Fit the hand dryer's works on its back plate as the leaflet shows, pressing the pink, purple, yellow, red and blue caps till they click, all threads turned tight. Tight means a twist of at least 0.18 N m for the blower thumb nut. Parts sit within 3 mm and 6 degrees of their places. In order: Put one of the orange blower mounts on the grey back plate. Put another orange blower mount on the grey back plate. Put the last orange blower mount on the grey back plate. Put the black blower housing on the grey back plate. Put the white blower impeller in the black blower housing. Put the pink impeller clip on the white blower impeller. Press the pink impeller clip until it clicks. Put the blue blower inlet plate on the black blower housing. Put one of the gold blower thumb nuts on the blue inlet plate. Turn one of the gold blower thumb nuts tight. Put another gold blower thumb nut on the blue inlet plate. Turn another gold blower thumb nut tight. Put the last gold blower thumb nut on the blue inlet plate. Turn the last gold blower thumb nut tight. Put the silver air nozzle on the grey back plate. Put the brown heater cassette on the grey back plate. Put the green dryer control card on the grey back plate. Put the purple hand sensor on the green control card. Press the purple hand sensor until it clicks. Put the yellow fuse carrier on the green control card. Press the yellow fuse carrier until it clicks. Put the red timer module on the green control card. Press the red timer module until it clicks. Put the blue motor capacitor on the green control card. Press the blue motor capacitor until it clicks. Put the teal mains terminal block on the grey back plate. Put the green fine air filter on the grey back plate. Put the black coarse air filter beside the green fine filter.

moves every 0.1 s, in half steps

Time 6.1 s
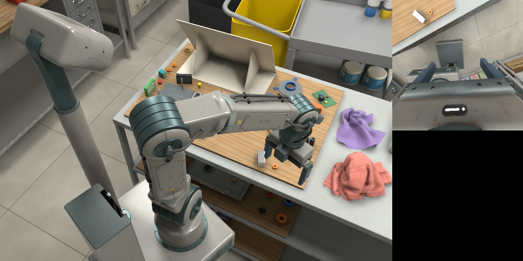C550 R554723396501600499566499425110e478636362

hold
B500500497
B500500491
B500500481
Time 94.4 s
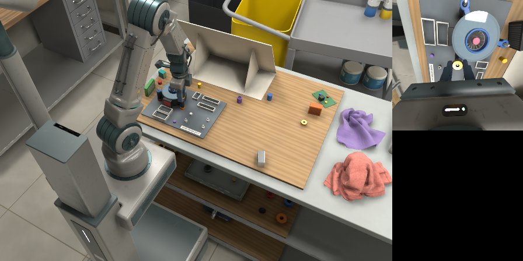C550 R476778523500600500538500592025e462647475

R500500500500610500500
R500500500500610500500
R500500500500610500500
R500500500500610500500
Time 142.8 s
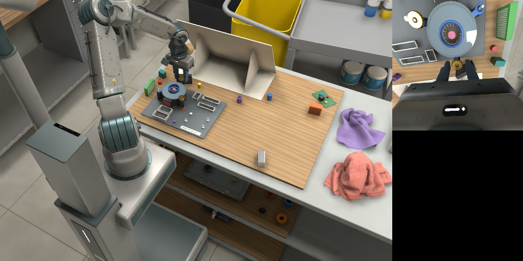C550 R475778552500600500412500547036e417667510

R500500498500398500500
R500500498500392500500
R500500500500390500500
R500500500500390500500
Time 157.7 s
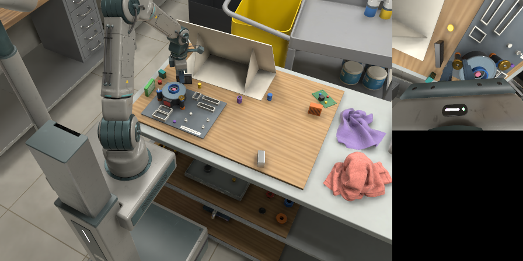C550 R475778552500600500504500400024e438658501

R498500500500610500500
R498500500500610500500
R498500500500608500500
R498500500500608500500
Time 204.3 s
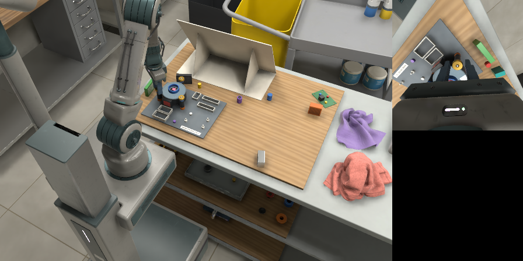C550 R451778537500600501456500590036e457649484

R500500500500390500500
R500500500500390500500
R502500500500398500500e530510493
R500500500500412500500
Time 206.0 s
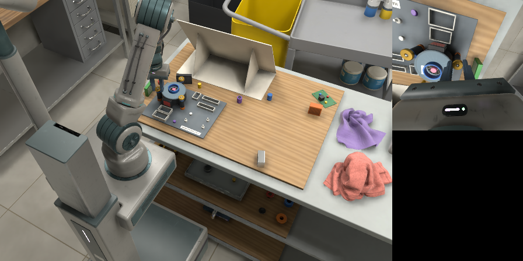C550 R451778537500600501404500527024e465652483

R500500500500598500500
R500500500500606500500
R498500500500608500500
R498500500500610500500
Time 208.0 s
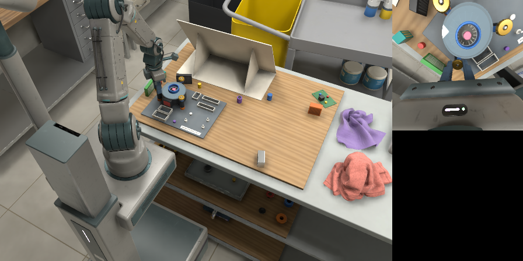C550 R450779537500600500531500405024e430649489

R500500502500610500500
R500500500500610500500
R500500500500610500500
R500500500500610500500
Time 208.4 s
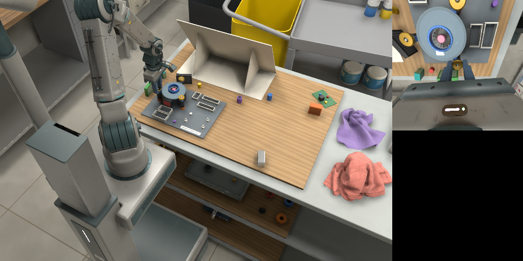C550 R450779537500600500451500413024e422650491

R500500500500610500500
R500500500500612500500
R500500500500612500500
R500500500500610500500
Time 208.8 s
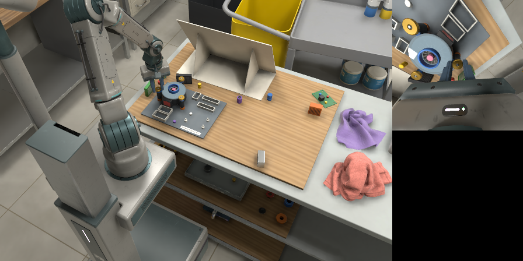C550 R450779537500600500403500477025e414653493

R500500498500612500500
R500502498500604500500e450524513
R500502498498590500500
R500502500498564500500
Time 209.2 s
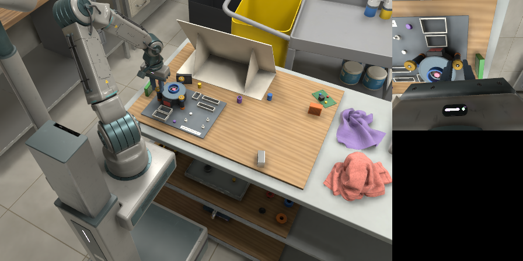C550 R451779537500600500411500546025e404657495

R500502500500530500500
hold
hold
R498502500500512500500
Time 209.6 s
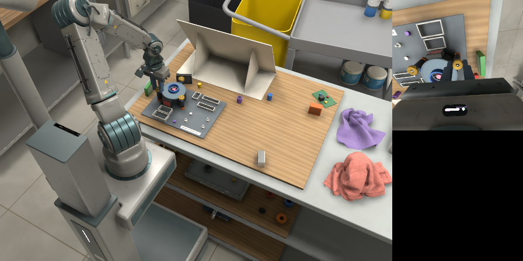C550 R451779537500600500415500553024e403658496

R498502500500524500500
R498502500500528500500
R498502500500526500500
R498502500500516500500
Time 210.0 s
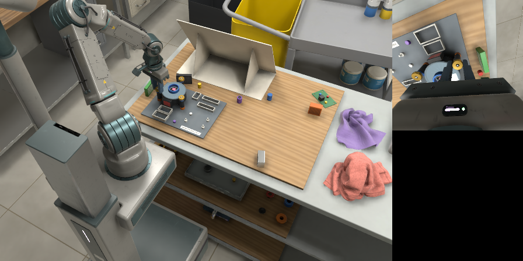C550 R451779537500600500425500566025e401660496

hold
hold
R498500500500502502510
R498500500500502502509
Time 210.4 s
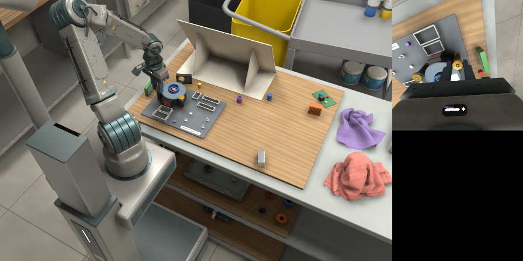C550 R450779537500600500427500568035e401660496

hold
hold
R502486498e488500494
R504462498500498500500e471500483
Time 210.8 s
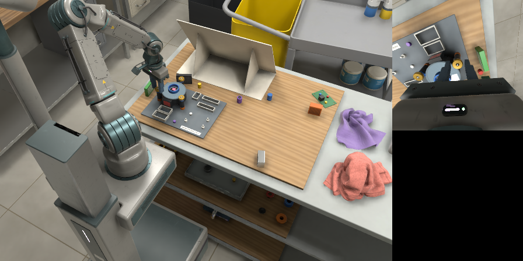C550 R451777537500600500427500568034e400660496

R520448483500488500500e475496479
R547454461500470500500e511478478
R568472442500456500500e551462478
R580492434500450498500
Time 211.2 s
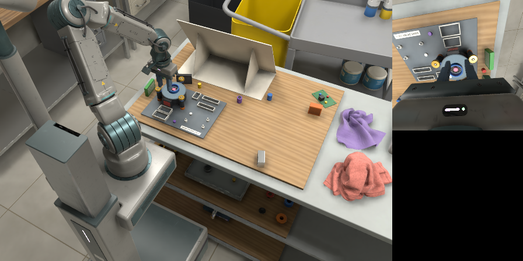C550 R462768527500600500412500548034e402655491

R584504429498448498500e588464487
R584506429498448500500
R586506429500448500538
R584506429500446498500
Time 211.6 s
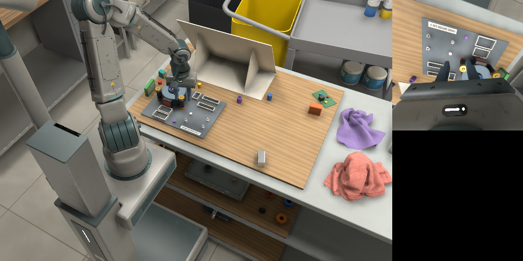C550 R480770512500600500401500511054e422648488

R582506430500446498500
R584506431500448500500
R584506431500448500500
R584506431500448498500
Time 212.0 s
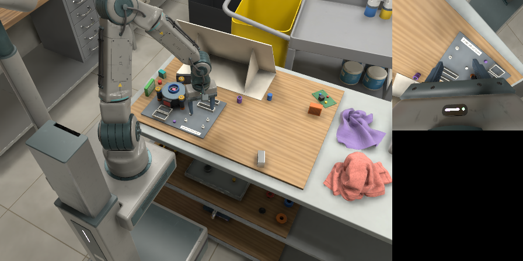C550 R497771499500600500403500476072e439646485

R584504429500446498500
R584504429500446500500
R584506429498448500500
R584506429498448500500
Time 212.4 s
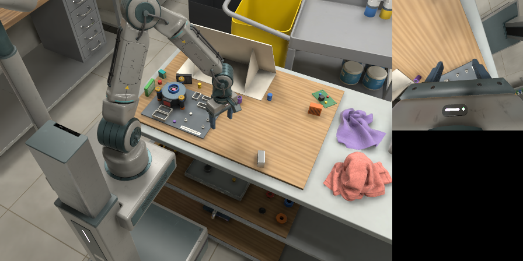C550 R517772482500600500423500436072e456648481

R582506430500446498500
R584506429500446498500
R584506429500448500500
R584506431500448500500
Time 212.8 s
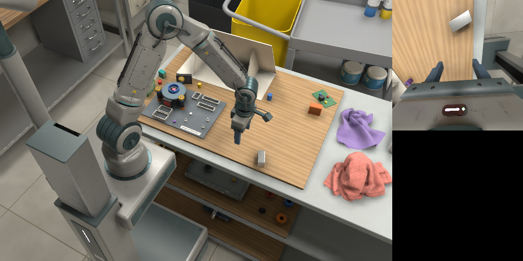C550 R536774467500600500455500411072e473652475

R582510432500448500500
R578518434500450500500
R561528450500462498500
R529540473500480498500e542530495
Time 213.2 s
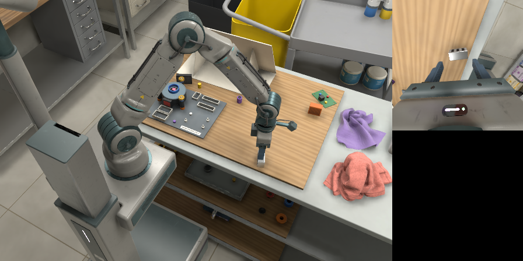C550 R550778455499600501484500401072e488658468

R508536494e524522505
R500518502
hold
hold
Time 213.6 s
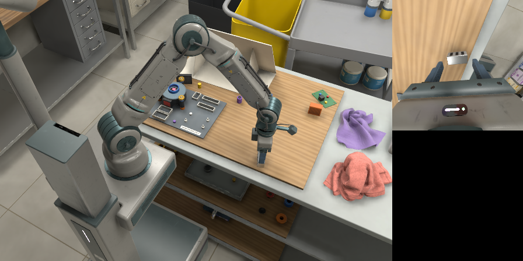C550 R551782454500600501486501401072e491661468

hold
R500500500
R500504500
R500518500498498500500
R502534500
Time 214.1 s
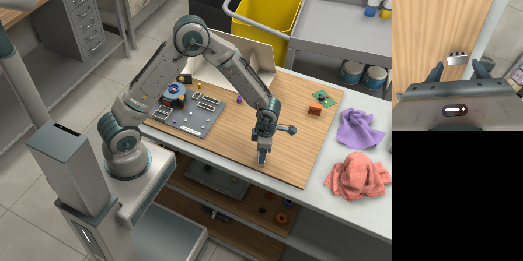C550 R551784454500600500487500401072e492662469

R502540500500498500500
R500536498
R500520498
hold
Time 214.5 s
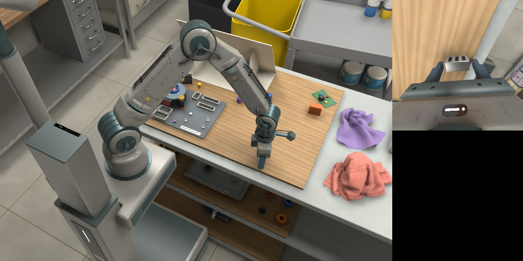C550 R551791454500600500488500401072e496666469

R500500500
R500500500500500500473
hold
hold
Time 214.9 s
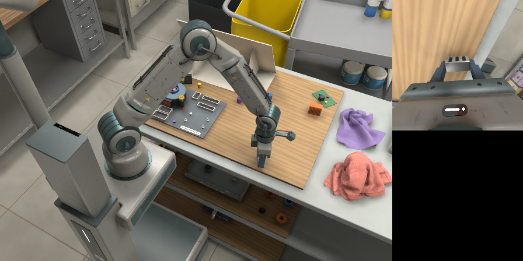C550 R551791454500600500488500401055e496666469

hold
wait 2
R496474504500498500500
R486450508500496500500
R457450525500486500500
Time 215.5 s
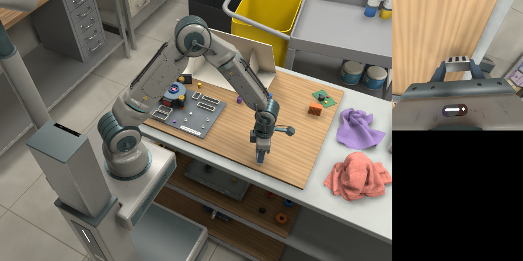C550 R550786455500600500489500401055e492662469

R429462542500476500500
R414476553500470500500
R408488555500468502500
R408496555500466502500
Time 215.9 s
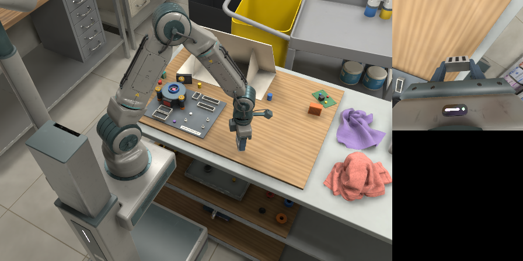C550 R530780467500600500514500401055e478652469

R408496555500466500500
R406494555500468500500
R406492557500468502500
R410494557500466502500
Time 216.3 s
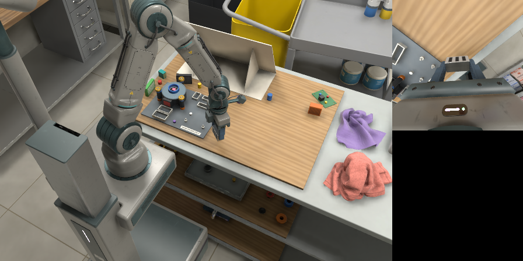C550 R509779479500600500538500408055e465646470

R408494555500466500500
R408494555500468500500
R408494555500468502500
R408494555500468502500
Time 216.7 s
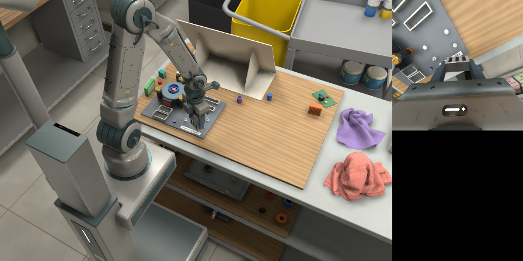C550 R492778489500600500558500418055e453642470

R408494555500468500500
R408494557500466500500
R410494557500466502500
R408494555500468502500
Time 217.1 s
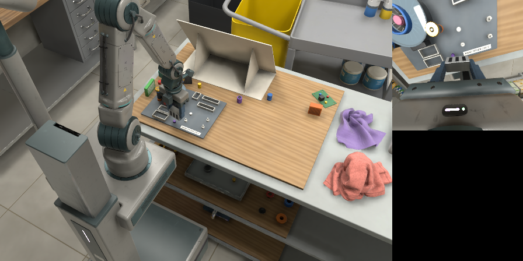C550 R469776503500600499578499438055e443640470

R412496553502468502500
R425512544502474500500
R445530534500480500500
R471536521
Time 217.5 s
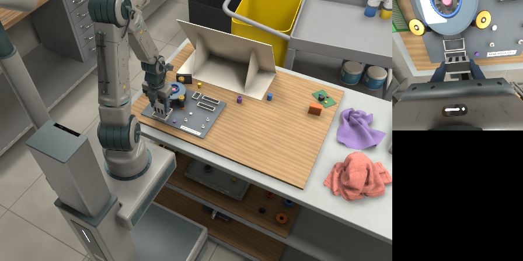C550 R454779511501600500588499452055e438642475

R492532508
R502520500
hold
hold
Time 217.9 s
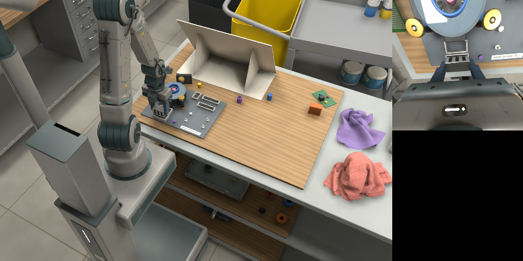C550 R453784512500600500588500453055e439644481

hold
R500506500
R500514500
R500518500
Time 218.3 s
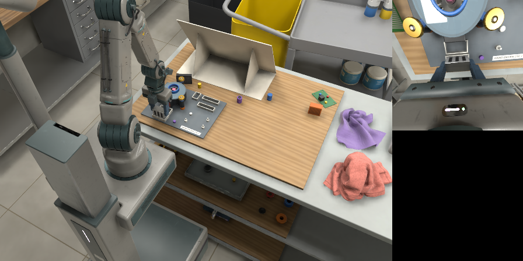C550 R453785512500600500588500453055e439645482

R500516498
R500516498
R500516500
hold
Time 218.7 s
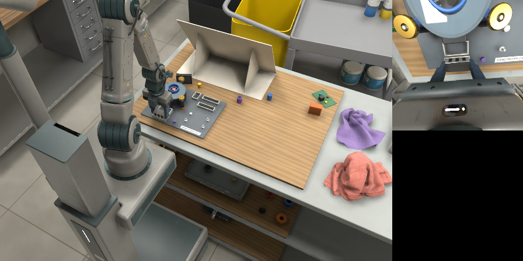C550 R453789512500600500588500453055e441647486

R500504500
hold
hold
R500504500500498500510
R500504500500498500509
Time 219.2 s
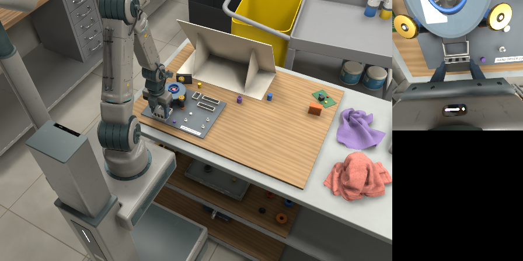C550 R453789512500600500588500453060e441647486

hold
hold
R500488500
R500470500
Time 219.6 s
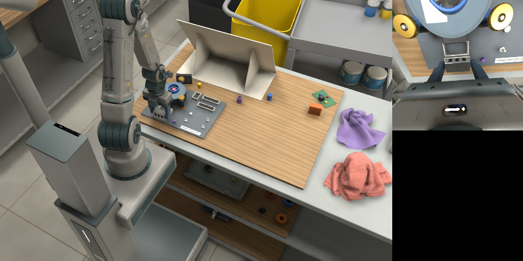C550 R453789512500600500589500454064e441647485

R498448504
R496428510
R493420524
R487422536500502500500
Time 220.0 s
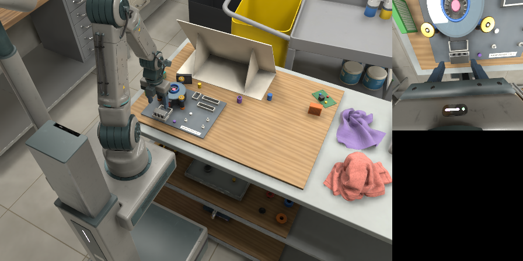C550 R452774515500600500589500453064e436640472

R485428546
R485434550
R487456540
R493490522
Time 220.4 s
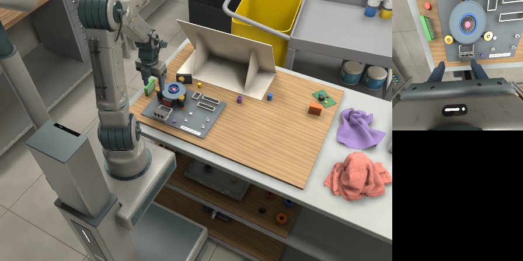C550 R450761523501600500588500453064e433638465

R498508508
R500508504
hold
hold
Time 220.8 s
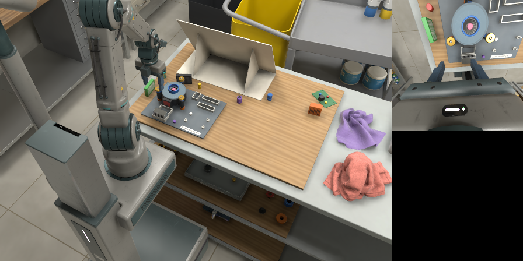C550 R449762525500600500588500453064e433639467

hold
B496500500
B485500500
B471500501
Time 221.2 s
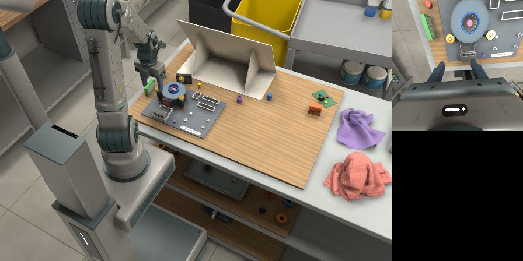C550 R447762522500600500588500452064e432639465

B457500502
B448500502
R500498498 B443500501
B444500501
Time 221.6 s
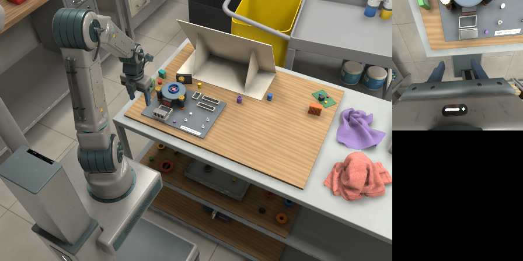C550 R436762502500600500588500453064e422639446

B450500501
B461500501
B474500500
hold
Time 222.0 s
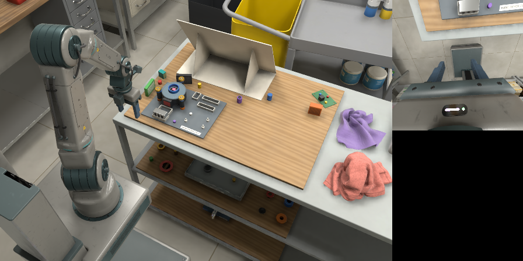C550 R429762489501600500588500453064e413638431

B499500495
B501500486
B500500475
B500500466
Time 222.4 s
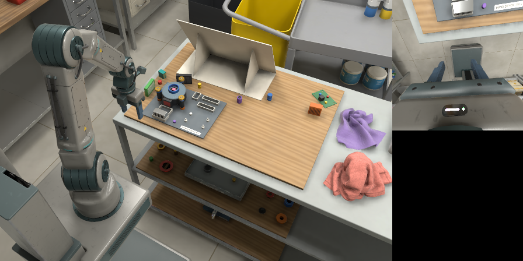C550 R433762487500600500586500449064e414639430

R502500500 B500500458
B500500451
B500500444
B500500438
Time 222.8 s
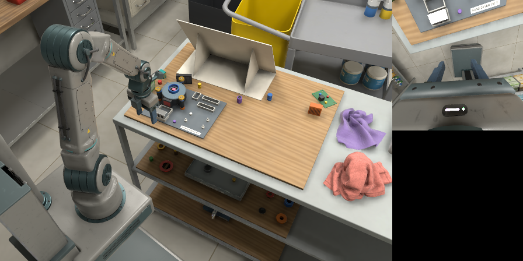C550 R446762483500600500579500438064e420638428

B500500432
B500500428
R502500498500502500500 B500500424
B500500421
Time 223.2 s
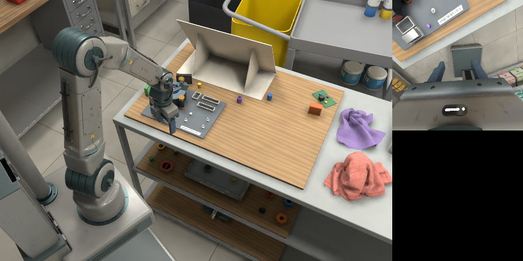C550 R467762470500600500560500420064e428638424

B500500418
R500500500 B500500417
B500500418
B501500420
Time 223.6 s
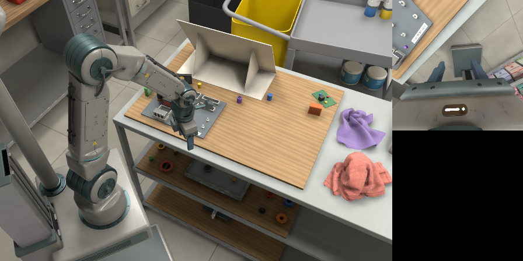C550 R485762451500600500539500408064e435638417

B501500422
B500500425
B500500430
B500500436
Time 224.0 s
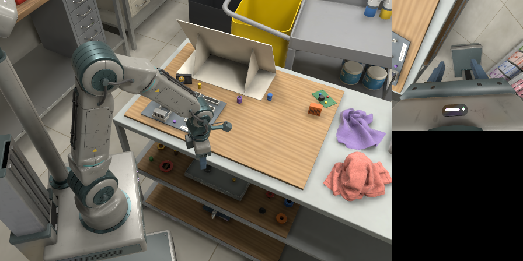C550 R496762432500600500518500402064e441639409

B500500443
B500500450
B500500458
R500500502 B500500465
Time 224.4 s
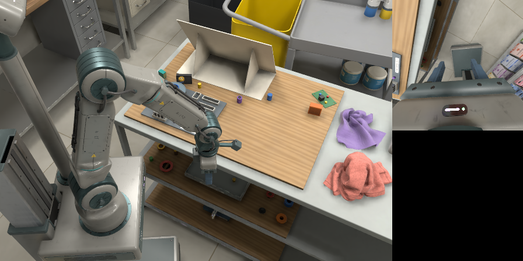C550 R502762418500600500503500400064e443638403

B500500474
R500500502500498500500 B500500484
R498500502 B501500493
B507500499
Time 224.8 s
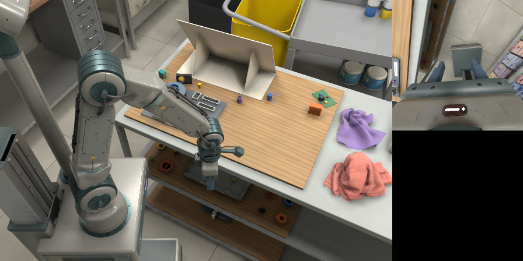C550 R503762414500600500500500400064e444639401

B519500500
B534500500
B547500499
B554500499
